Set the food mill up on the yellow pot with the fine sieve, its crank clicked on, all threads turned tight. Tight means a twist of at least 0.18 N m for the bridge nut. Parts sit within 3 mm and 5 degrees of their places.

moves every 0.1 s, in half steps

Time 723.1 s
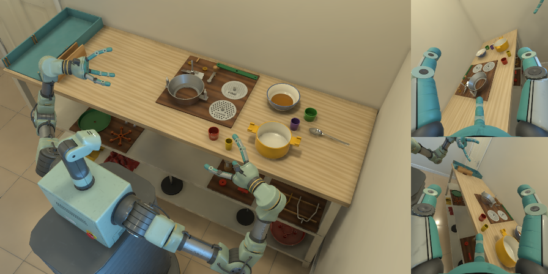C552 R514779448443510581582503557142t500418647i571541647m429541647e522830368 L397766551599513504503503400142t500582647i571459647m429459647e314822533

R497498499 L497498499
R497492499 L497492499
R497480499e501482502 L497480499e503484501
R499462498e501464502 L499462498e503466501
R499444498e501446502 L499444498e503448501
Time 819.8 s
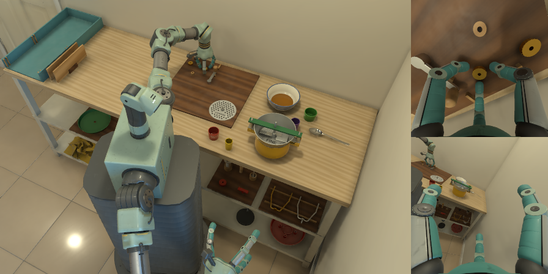C552 R518757360548510587587503452142t500418647i571541647m429541647e450807318 L494850647500600500416500555043t500530647i526485647m474485646e447768600

hold
hold
Lt500496500i496502500m503502500
Lt500495500i496503500m504502500
Lt500495500i496503500m504502500
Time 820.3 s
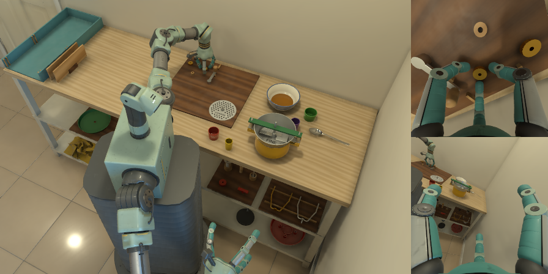C552 R518757360548510587587503452142t500418647i571541647m429541647e450807318 L494850647500600500416500555038t500527647i523486647m476486646e447768600

Lt500495500i495503500m504502500
Lt500495500i495503500m504502500
Lt500495500i495503500m504502500
Lt500495500i495503500m504503500
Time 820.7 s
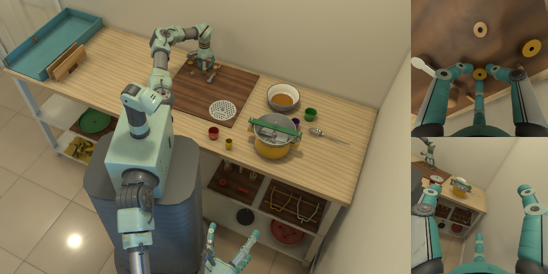C552 R518757360548510587587503452142t500418647i571541647m429541647e450807318 L494850647500600500416500555027t500521647i518490647m480488646e447768600

Lt500495500i495503500m504503500
Lt500495500i495503500m504503500
Lt500497498i495503497m504502498
Lt500492495i489506493m511506494
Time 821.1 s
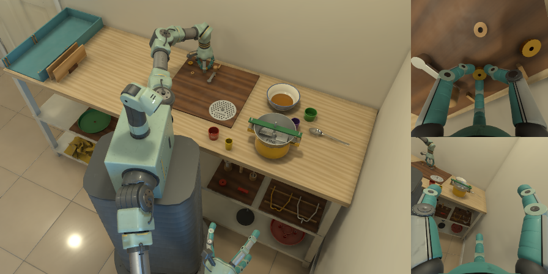C552 R518757360548510587587503452142t500418647i571541647m429541647e450807318 L494850647500600500416500555022t500518647i516491648m482490647e447768600

Lt500487493i483510489m517510490
L500496500t500486493i483510490m518510490
L499484498t500487494i483509491
L499466498
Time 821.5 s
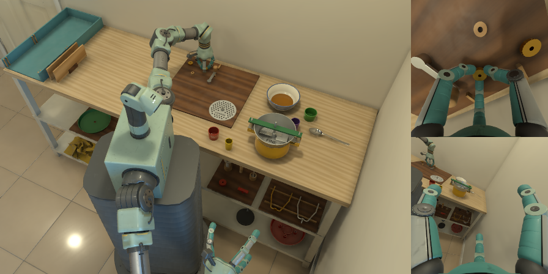C552 R518757360548510587587503452142t500418647i571541647m429541647e450807318 L495850647500600500416500555019t500517646i515492646m483490646e447768600

L503442490
L512422480500498500500
L529406457500496500500e479474495
L544402436500494500500
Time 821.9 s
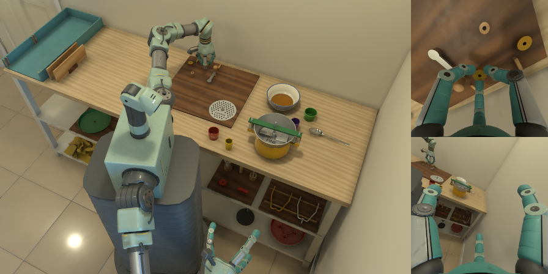C552 R518757360548510587587503452142t500418647i571541647m429541647e450807318 L496840644500600500416500554019t500517646i515492646m483490646e444765600

L560406415500494500500
L567416402500494500500
L574430392500494500500
L578440389500492500500
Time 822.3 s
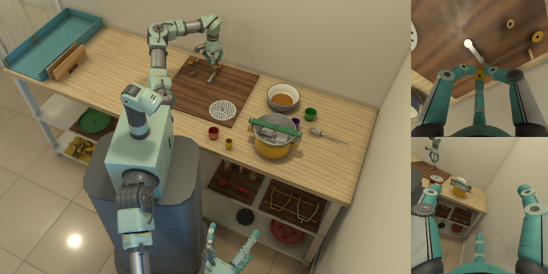C552 R519757360548510587587504452142t500418647i571541647m429541647e450807318 L506826630500600500414500551019t500517646i515492646m483490646e444761600

L581448386500492500500
L580452384500492500500i483507491m517511490
L582458383500492500500
L581462381499492498500
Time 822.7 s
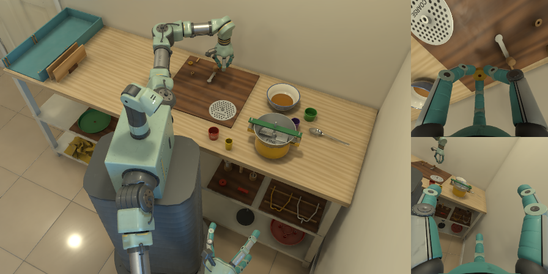C552 R519757360548510587587503452142t500418647i571541647m429541647e450807318 L519819613499600501412499548019t500517646i514492646m483490646e450762600

L584466382497490499500
L583468381497490499500
L583472381498490501500
L583474381500492500500
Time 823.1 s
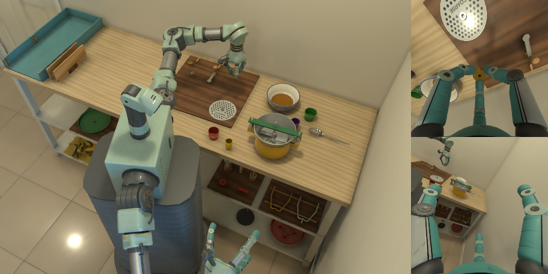C552 R518757360548510587587503452142t500418647i571541647m429541647e450807318 L533814594500600500410500543019t500517646i514491646m483491646e464767600

Re500498500 L583476381500492500500e622552473
L585478380499492498500e625536467
L584478378499492498500e624516459
L584480378499492498500i484509491m518509490e621502452
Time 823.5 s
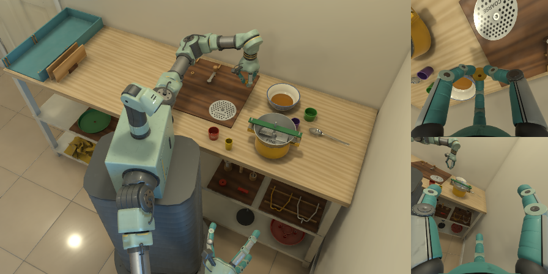C552 R519757360548510587587503452142t500418647i571541647m429541647e450807318 L546811575500600500408500539019t500517646i514491646m483491646e483774595

Re500498500 L584480378500492500500e617488447
Re502498499 L585482380500492500500e614478439
L585484380500492500500e609476433
L583486381499492498500e610478424
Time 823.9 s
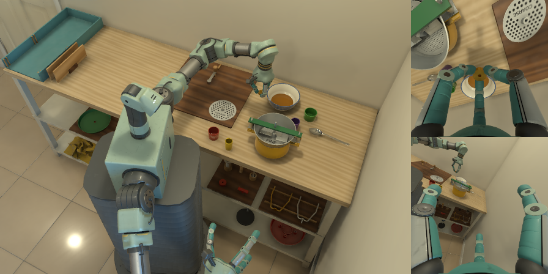C552 R519757360548510587587504452142t500418647i571541647m429541647e449807318 L560809556499600500406499535019t500517646i515492646m483490646e501772586

L583486381499492498500e609484416
L583490381499492498500e606486408
L585490380500490500500e598482403
L585492380499490498500e595484395
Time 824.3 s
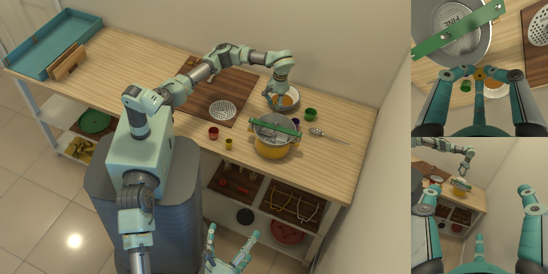C552 R519757360548510587587504452142t500418647i571541647m429541647e450807317 L574807537499600500405499530019t500517646i515492646m483490646e517769573

L585494380499490498500
L584498382499492498500
L579500388500492500500
L572502398i483507491m518511489
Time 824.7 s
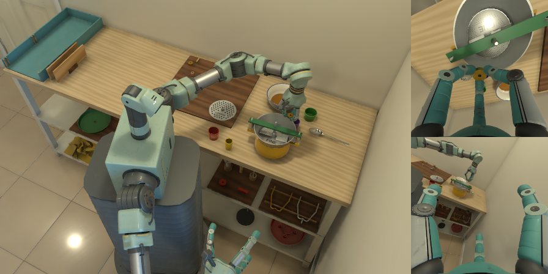C552 R519757360548510587587504452142t500418647i571541647m429541647e449807318 L587807519499600500403499525019t500517646i515492646m483490646e530767555

L556506417499494498500
L541508439
L521506466
L510504486
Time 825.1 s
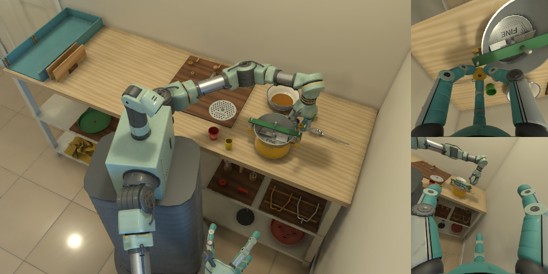C552 R519757359548510587587504452142t500418647i571541647m429541647e449807318 L595808507499600500403500523019t500517646i514492646m483490646e537767542

hold
hold
hold
hold
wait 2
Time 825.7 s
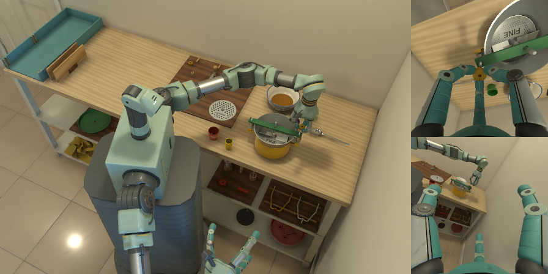C552 R518757359548510587587504452142t500418647i571541647m429541647e449807318 L596809506500600499403500523019t500517646i514492646m483490646e537767542

L496498506
hold
hold
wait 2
L496502501500494500500
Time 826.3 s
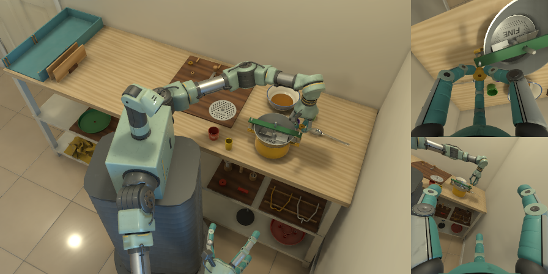C552 R518757359548510587587504452142t500418647i571541647m429541647e449807318 L596809507500600499403500523019t500517646i514492646m483490646e537767542

L496508500500488500500
L495514498502482499500
L495520498502478499500
L496520500500480500500t499488495m518509490
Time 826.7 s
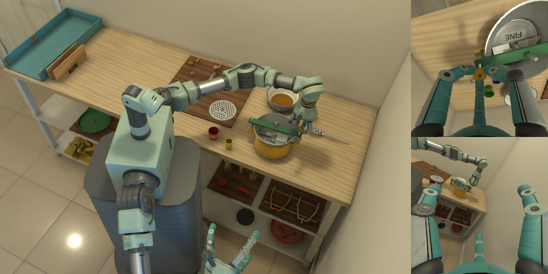C552 R518757359548510587587504452142t500418647i571541647m429541647e449807318 L595811506500600500401500514019t500517646i514492646m483490646e537769542

L496520500500486500500
L496520501
L496520501
L497520503
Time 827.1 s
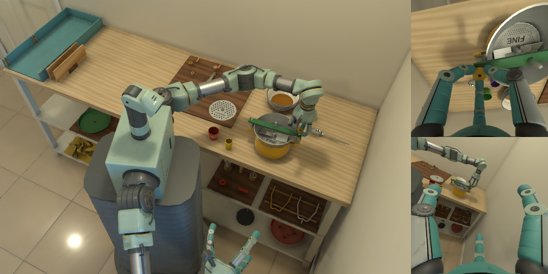C552 R518757359548510587587504452142t500418647i571541647m429541647e449807318 L595815506500600500400500509019t500517646i514492646m483490646e537772542

L497518503
L496516501
Lt499490495i487506493m516509491
Lt499491495
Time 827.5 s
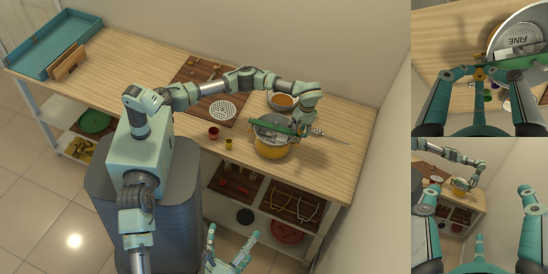C552 R519757360548510587587504452142t500418647i571541647m429541647e449807318 L595817506500600500400500509019t500517646i514491646m483490646e537773543

Lt499489495i485507492m518510490
Lt499489494i484508491m519511489
Lt499489495m519510490
L496500501500524500500t499489495
L494500502500566500500
L495498504501606502500
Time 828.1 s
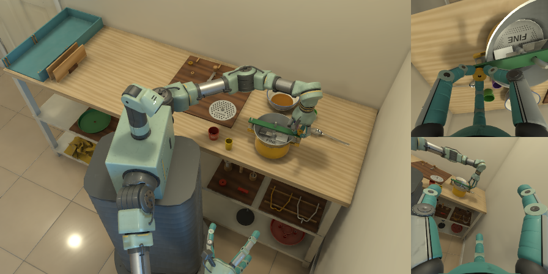C552 R518757359548510587587504452142t500418647i571541647m429541647e449807318 L595817506500600500402500519019t500516646i514491646m483490646e537773543

L495498504501632502500
L496500506501644502500
L496500506498648501500
L496500506498648501500
